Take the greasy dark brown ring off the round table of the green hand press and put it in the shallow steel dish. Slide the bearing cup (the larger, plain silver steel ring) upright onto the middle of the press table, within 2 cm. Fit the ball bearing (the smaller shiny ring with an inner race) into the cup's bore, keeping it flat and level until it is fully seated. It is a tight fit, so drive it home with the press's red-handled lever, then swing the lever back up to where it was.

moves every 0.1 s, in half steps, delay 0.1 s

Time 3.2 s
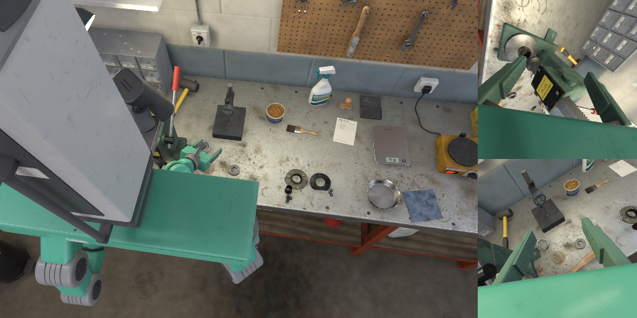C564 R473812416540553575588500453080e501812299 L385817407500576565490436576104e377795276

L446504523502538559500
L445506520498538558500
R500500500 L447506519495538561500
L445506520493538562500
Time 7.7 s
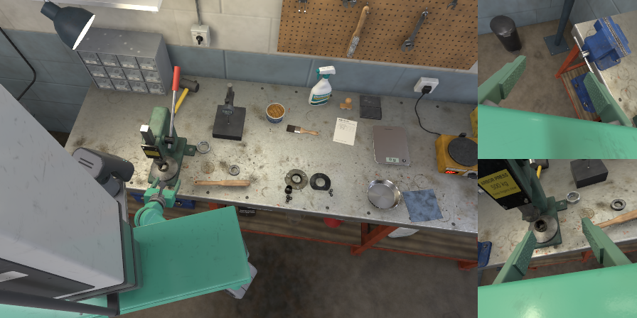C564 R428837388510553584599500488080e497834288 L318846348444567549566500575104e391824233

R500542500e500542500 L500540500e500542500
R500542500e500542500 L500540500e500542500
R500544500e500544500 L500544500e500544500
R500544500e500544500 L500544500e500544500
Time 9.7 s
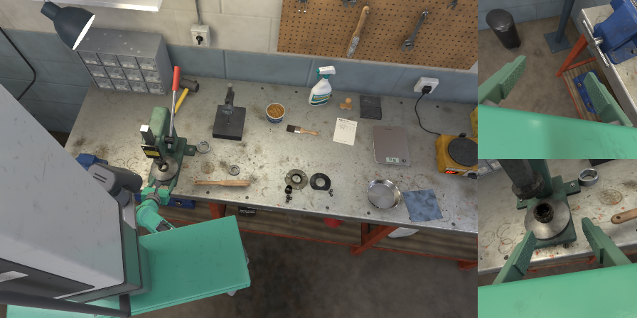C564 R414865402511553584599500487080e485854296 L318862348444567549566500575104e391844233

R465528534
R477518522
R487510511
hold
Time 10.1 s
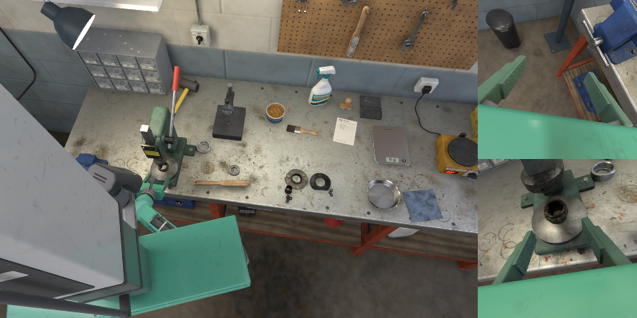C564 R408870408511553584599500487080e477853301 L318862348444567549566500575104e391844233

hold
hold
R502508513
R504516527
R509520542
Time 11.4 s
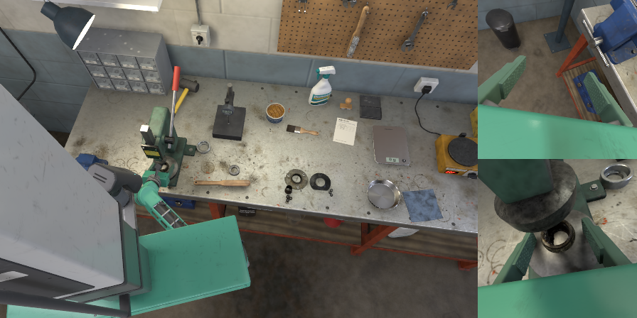C564 R410876426511553584599500487080e473851309 L318862348444567549566500575104e391844233

R500500500500500500460
R500500500500500500460
hold
R500500500500500500460
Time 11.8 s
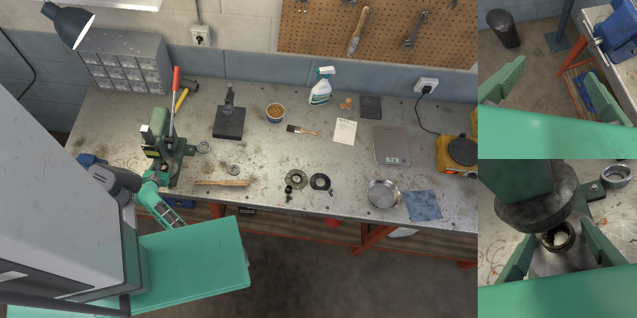C564 R410876426511553584599500487073e473851309 L318862348444567549566500575104e391844233

R500500500500500500460
R500500500500500500460
R500500500500500500460
R500500500500500500490
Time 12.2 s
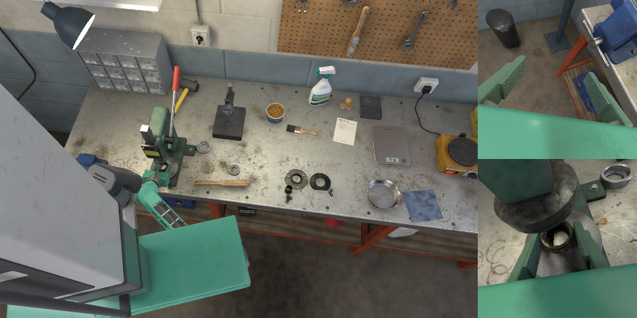C564 R410876426511553584599500487053e473851309 L318862348444567549566500575104e391844233

R500500500500500500490
R500500500500500500490
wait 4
R498490487
R498478472
R495470447
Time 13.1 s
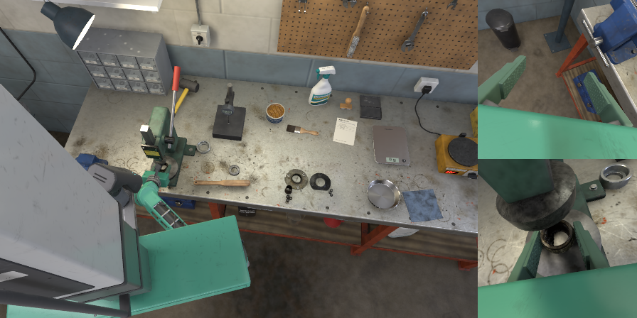C564 R410875424511553584599500487052e473851308 L318862348444567549566500575104e391844233

R500470427
R537468429500506500500
R580468446500512500500
R612468466500516500500
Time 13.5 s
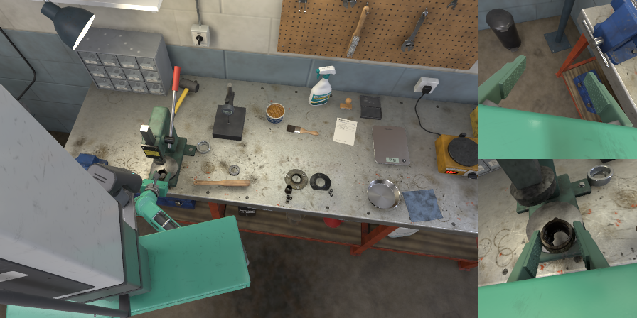C564 R414869411512553584599500485052e478853302 L317862348444567549566500575104e391844233

R625470478500516500500
R628476485500516500500
R630482489501518497500
R629488491501518497500
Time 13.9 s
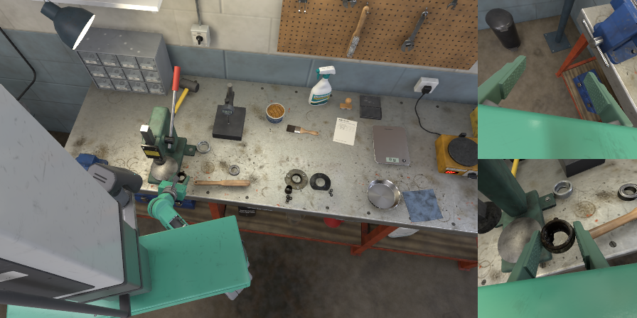C564 R436864406519554582597501476052e491855292 L318862348444567549566500575104e391844233

R629492491502518499500
R629496491500516500500
R632500492500516500500
R627498492500516500500
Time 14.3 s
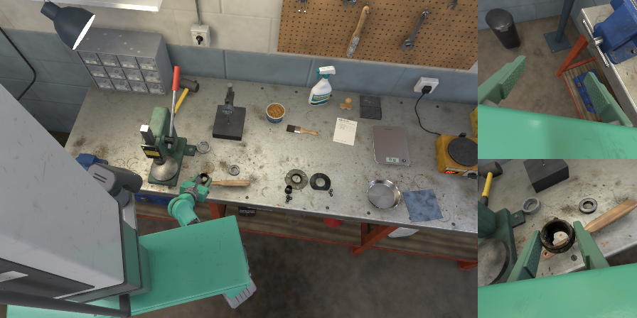C564 R465862404530554579593500464052e499854281 L318862348444567549566500575104e391844233

R627498492501518497500
R629498491501518497500
R629500491500516500500
R629500491500516500500
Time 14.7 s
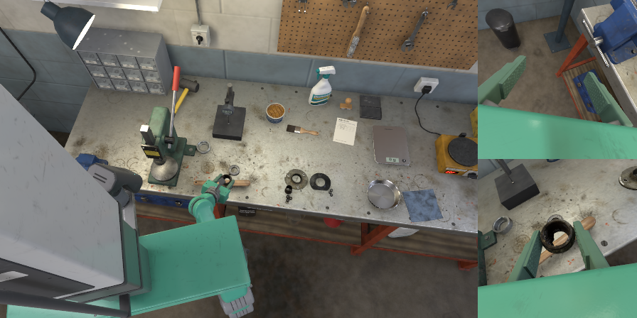C564 R491862402539553575589500454052e501851270 L318862348444567549566500575104e391844233

R629498491502516499500
R627500492502518499500
R629498491500518500500
R629498491499516498500
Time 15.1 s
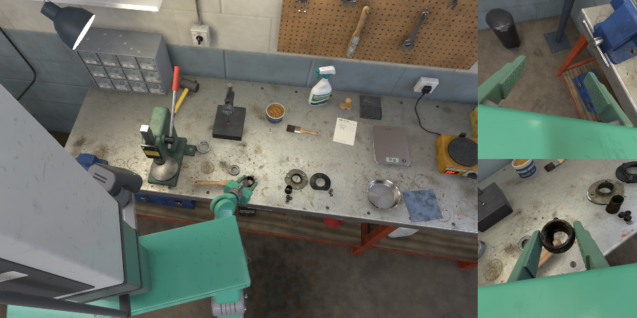C564 R518863400547553570583500444052e494850264 L318862348444567549566500575104e391844233

R627498492501516497500
R629500491501516497500
R627498492500516500500
R627498492500516500500
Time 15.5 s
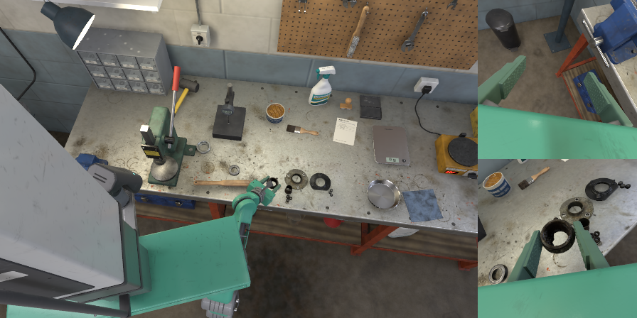C564 R544862398555553565576500435052e486851267 L318862348444567549566500575104e391844233

R627498492500516500500
R626498490499516498500
R629498491499518498500
R627498492500518500500
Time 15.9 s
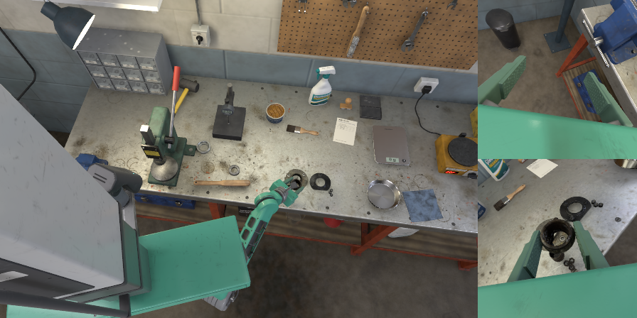C564 R570862396562553558568500427052e485853279 L318862348444567549566500575104e391844233

R625498493500516500500
R629498491500516500500
R627498492500516500500
R629498491502516499500
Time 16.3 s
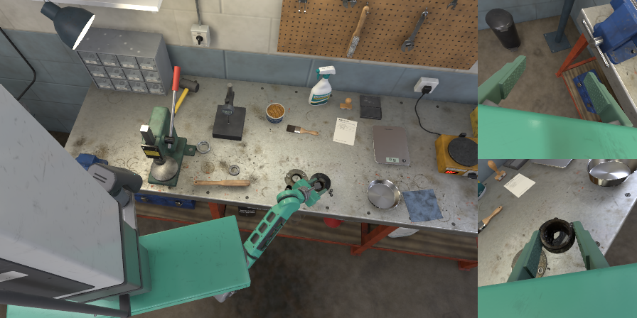C564 R593863394567554551561500421052e492854292 L318862348444567549566500575104e391844233

R627496492501516497500
R626498490499516498500
R624496491500516500500
R627496492500516500500
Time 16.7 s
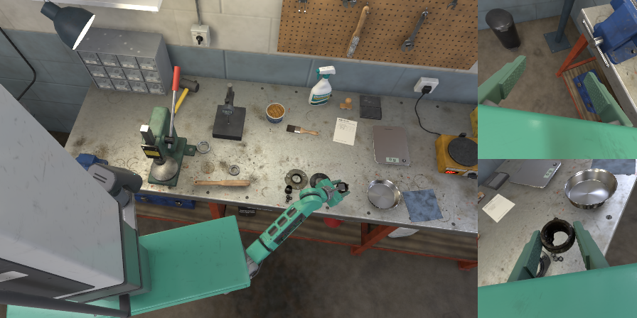C564 R622863392573553542550500414052e504852303 L318862348444567549566500575104e391844233

R629498491500516500500
R627500492500516500500
R623502492500516500500
R612508493499514498500
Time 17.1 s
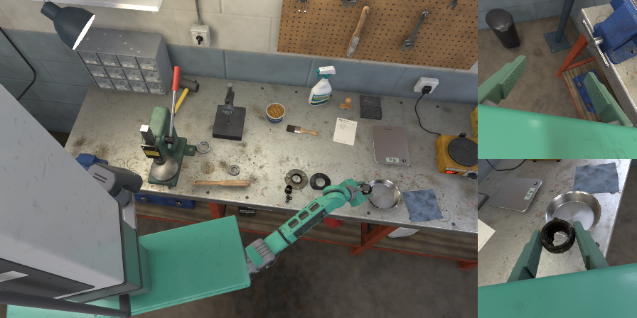C564 R648863390577553534540500408052e521846313 L318862348444567549566500575104e391844233

R595514494499512498500
R566516495500510500500
R544510499
R521504501
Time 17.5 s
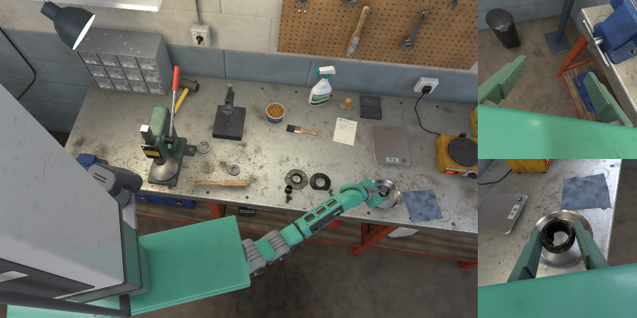C564 R665866388580553527533500405052e534837319 L318862348444567549566500575104e391844233

hold
hold
hold
hold
hold
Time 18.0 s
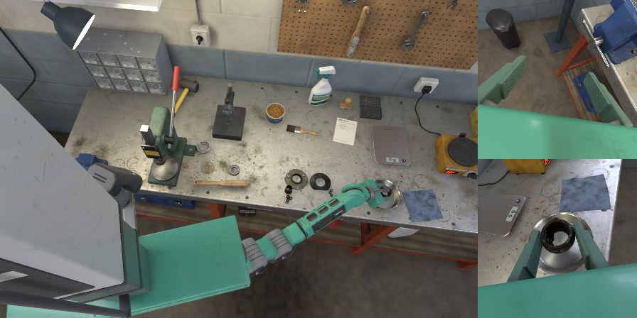C564 R667866388580553527533500405052e536835320 L318862348444567549566500575104e391844233

hold
R501498502
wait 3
R504512505
R511528508
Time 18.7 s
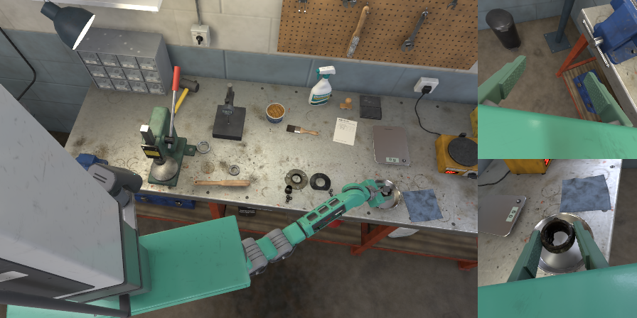C564 R667866388580553527533500405052e537835320 L318862348444567549566500575104e391844233

R516544515
R517552516
R515554513
R511548508
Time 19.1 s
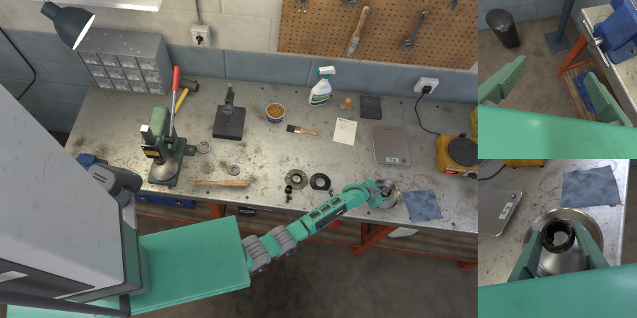C564 R670876391580553527532500405052e540832322 L318862348444567549566500575104e391844233

R506538504
R504530503500502500519
R503516501
hold
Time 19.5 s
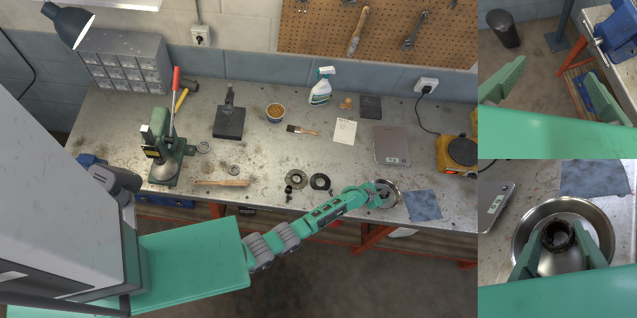C564 R671884392580554527532500405052e543828325 L318862348444567549566500575104e391844233

hold
hold
R500502500
hold
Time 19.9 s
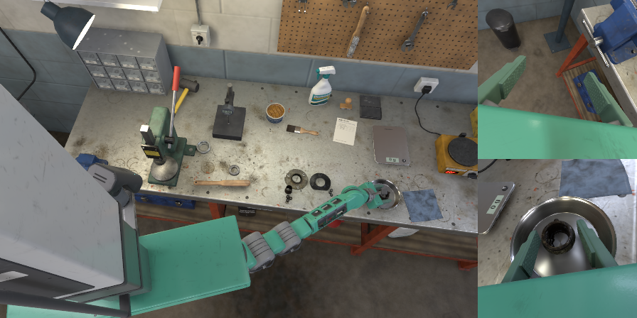C564 R672883392580553527532500405068e544827325 L318862348444567549566500575104e391844233

hold
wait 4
R499500498
hold
hold
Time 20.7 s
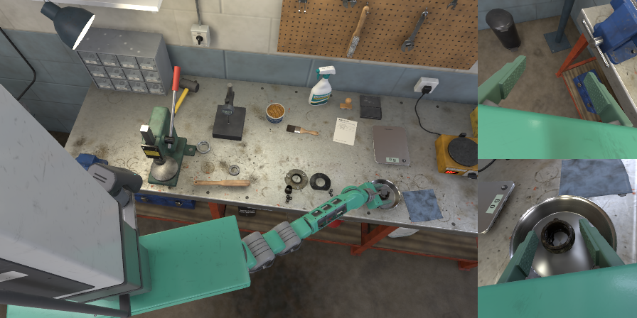C564 R672884392580553527532500405072e544827325 L318862348444567549566500575104e391844233

hold
R496486500
R492466497
R487440495
R478422495500498500518
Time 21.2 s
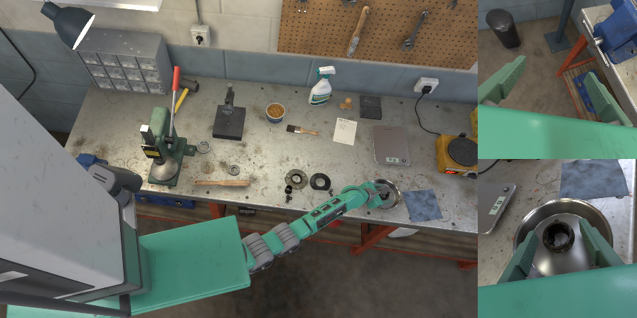C564 R671881391580553527532500405072e542829324 L318862348444567549566500575104e391844233

R455416504500496500500
R430428511500494500500
R408458522500492500500
R397484530500490500500e438550481 Le500498500
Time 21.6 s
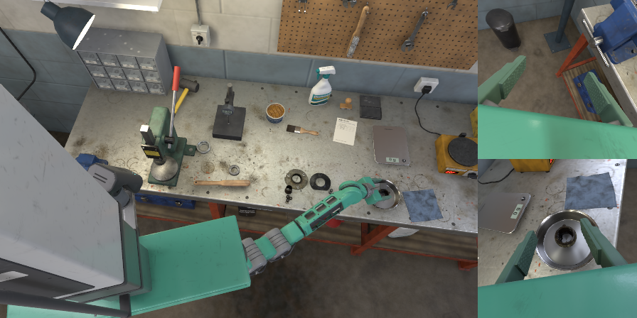C564 R662865392580553529534500406079e534837320 L318863348444567549566500575104e390844233

R389498533498488501500
R389500533498488501500
R390502535500486500500
R389504536500486500500
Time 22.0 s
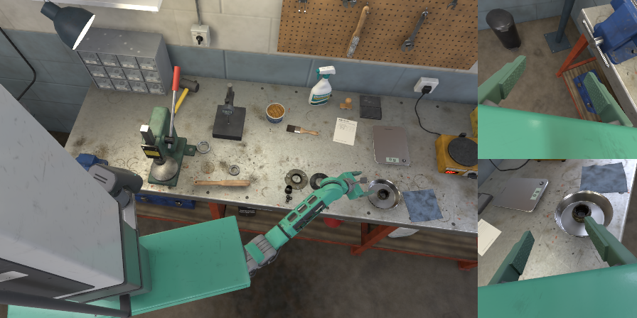C564 R643862397577554534540499409090e520846316 L318862348444567549566500575104e390844233

R388504534499488503500
R389502536499488503500
R390502535500488500500
R389504536500488500500
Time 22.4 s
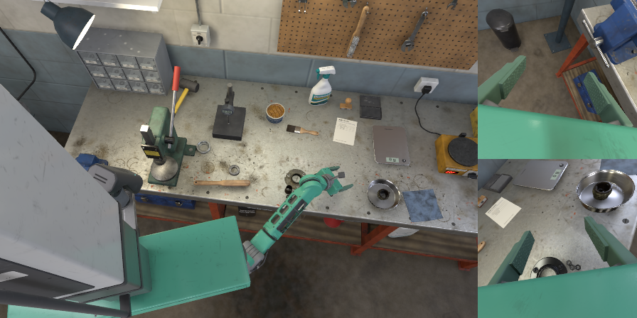C564 R617862405573554541550499413090e509850311 L318862348444567549566500575104e390844233

R388502534498488501500
R389502536499486503500
R390502535501486502500
R389502533500488500500
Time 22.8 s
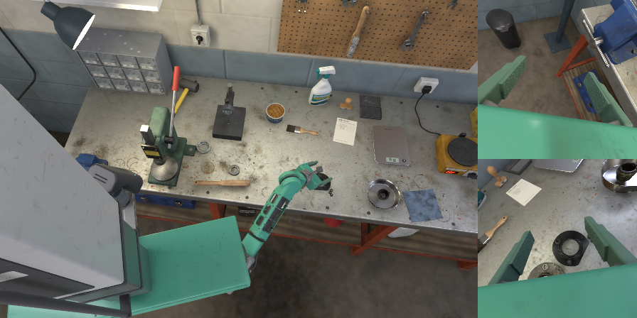C564 R594862412569555547557499418090e501853306 L318862348444567549566500575104e390844233

R388500534498488501500
R388500534498486501500
R388500534501486502500
R389504533501488502500
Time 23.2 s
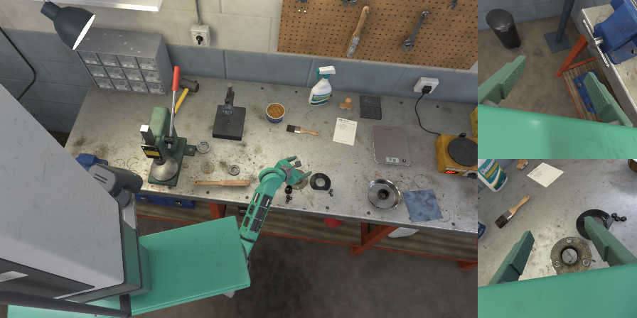C564 R574862418565555552563499423090e496854301 L318862348444567549566500575104e390844233

R388500534500488500500
R388500534498488501500
R389500533498486501500
R389502533499486503500
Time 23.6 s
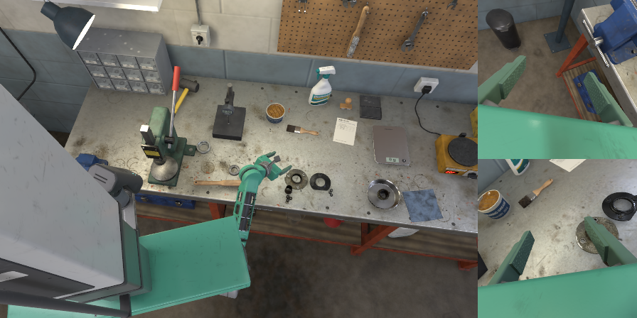C564 R548862426559555558570499429090e493854300 L318862348444567549566500575104e390844233

R388502534501486502500
R386500535500488500500
R388500534498488501500
R389500533498486501500
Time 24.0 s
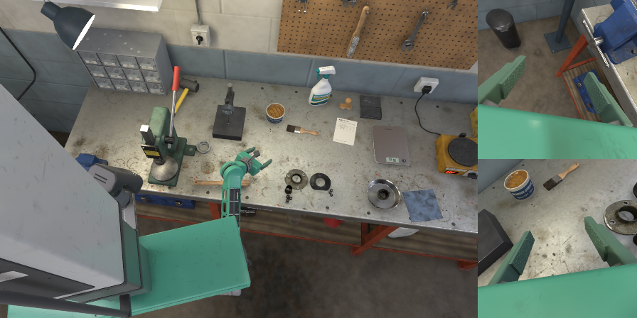C564 R525863433554556563577499436090e491854302 L318862348444567549566500575104e390844233

R389500533501486502500
R389502531501488502500
R389500531500488500500
R387500532498486501500
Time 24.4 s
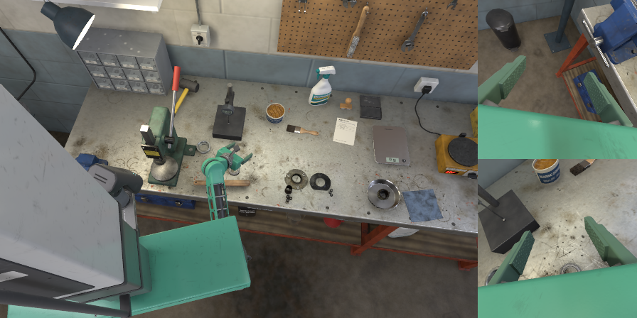C564 R502863439548556568582500443090e489853307 L318862348444567549566500575104e391844233

R387500532498486501500
R389502533499486503500
R389514533501486502500
R393528531501488502500
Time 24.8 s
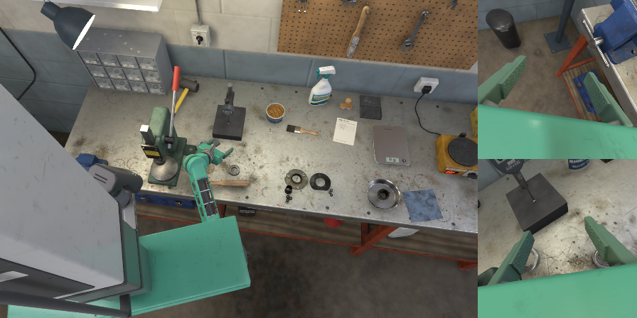C564 R479863446541557571587499451090e483850315 L318862348444567549566500575104e391844233

R407542525498488501500
R425548519498488501500
R447542514
R467530509500494500500
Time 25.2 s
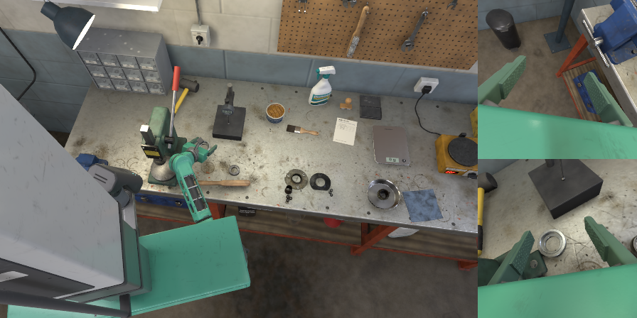C564 R459870452535558574591500458090e478848321 L318862348444567549566500575104e391844233

R483512506
hold
R500502500
hold
